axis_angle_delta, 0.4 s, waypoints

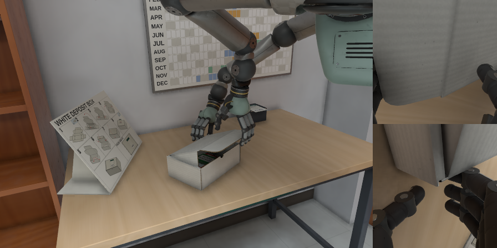R 609 -121 56, -1 64 -77, 8 77 64, 22, tips 0 -21 145, 23 19 146, 0 19 146, -23 19 147. L 427 -61 150, 20 -2 -98, 98 -6 20, 102, tips 0 60 145, 23 -59 146, 0 -59 147, -23 -58 146. Base. Camera -8 697 511, 61 -71 -35, -77 -63 -6

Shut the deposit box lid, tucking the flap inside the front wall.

right position: 0.0 0.0 0.0; rotation: 0.16 0.74 0.65 0.1; gripper: 2.2; thumb: 0.0 0.0 0.0; index: 0.0 0.0 0.1; middle: 0.0 0.0 0.0; ring: 0.0 0.0 0.0
left position: 2.6 -0.1 -0.6; rotation: -0.01 -1.00 -0.04 2.8; gripper: 10.0; thumb: 0.0 -0.1 0.0; index: 0.0 0.2 0.0; middle: 0.0 0.2 0.0; ring: 0.0 0.0 0.1
base: 0.0 0.0 0.0
